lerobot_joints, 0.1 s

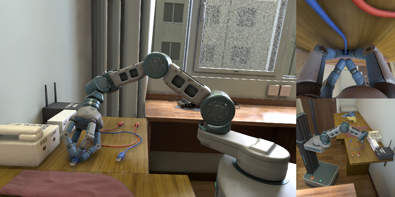R joints 20 -29 51 71 -73 41 -89, 568 266 24, -28 68 -67, -83 17 52, 12, tips 0 -21 155, 21 0 155, 0 10 151, -10 0 151. Torso joints 538. Base. Camera 167 639 321, 41 -89 -21, -90 -43 6
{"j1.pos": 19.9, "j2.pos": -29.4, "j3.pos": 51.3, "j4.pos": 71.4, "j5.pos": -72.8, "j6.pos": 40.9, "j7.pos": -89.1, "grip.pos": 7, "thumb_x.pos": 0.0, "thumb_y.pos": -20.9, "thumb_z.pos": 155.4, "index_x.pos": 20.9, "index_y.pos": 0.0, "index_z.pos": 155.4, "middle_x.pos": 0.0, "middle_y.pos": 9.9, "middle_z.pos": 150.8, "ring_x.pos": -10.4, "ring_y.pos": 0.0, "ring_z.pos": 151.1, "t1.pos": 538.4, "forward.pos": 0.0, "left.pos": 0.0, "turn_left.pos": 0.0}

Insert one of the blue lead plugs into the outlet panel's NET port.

{"j1.pos": 19.5, "j2.pos": -28.9, "j3.pos": 50.6, "j4.pos": 71.1, "j5.pos": -73.7, "j6.pos": 41.3, "j7.pos": -87.8, "grip.pos": 0, "thumb_x.pos": 0.0, "thumb_y.pos": -9.9, "thumb_z.pos": 150.4, "index_x.pos": 2.9, "index_y.pos": 0.0, "index_z.pos": 146.4, "middle_x.pos": 0.0, "middle_y.pos": 2.9, "middle_z.pos": 146.8, "ring_x.pos": -3.4, "ring_y.pos": 0.0, "ring_z.pos": 147.1, "t1.pos": 538.4, "forward.pos": 0.2, "left.pos": 0.0, "turn_left.pos": 0.0}
